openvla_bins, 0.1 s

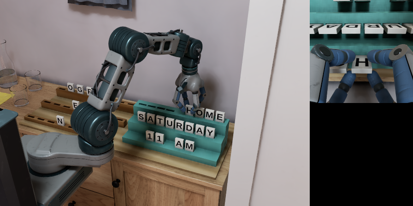R 140 15 1444, 6 83 55, -35 -50 79, 36, tips 0 -27 157, 27 0 157, 0 28 157, -27 0 157. Base. Camera 917, -1 -86 -51

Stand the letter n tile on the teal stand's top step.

128 128 128 128 128 128 54 128 128 128 128 128 128 128 128 128 128 128 128 128 128 128
